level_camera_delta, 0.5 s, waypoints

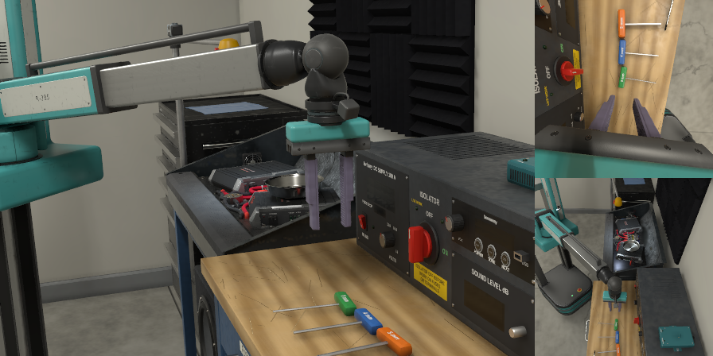R 88 348 1231, 0 100 0, -98 0 -18, 42. Camera 1340, -1 22 98, 100 5 0

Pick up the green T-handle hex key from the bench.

R505585494498500498500
